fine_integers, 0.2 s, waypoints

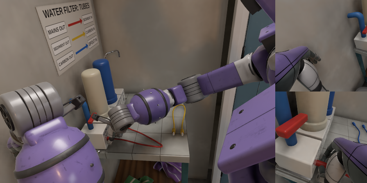R 594 -26 25, 33 26 -91, 39 -91 -12, 2, tips 16 35 105, 18 58 108, 6 45 63, -10 43 56. L 524 247 222, 0 0 -100, -100 0 0, 96, tips 15 12 123, 21 -106 124, 4 -106 125, -13 -107 122. Base. Camera 145 364 555, 51 -71 -48, -84 -54 -10
59355,-2645,2488,-28337,-5432,-5601,160,1607,3462,10537,1834,5766,10795,618,4477,6295,-1012,4300,5562,52439,24688,22225,-22198,22206,-1,9600,1502,1196,12309,2112,-10563,12424,400,-10617,12531,-1256,-10692,12153,0,0,0

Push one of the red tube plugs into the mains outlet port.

59473,-2380,2591,-28260,-5535,-5667,0,2017,5105,9675,2217,3969,9707,620,4449,6307,-1008,4233,5622,52593,24793,22109,-22220,22214,6,9600,1500,1196,12309,2112,-10563,12425,400,-10616,12531,-1257,-10692,12153,12,26,2
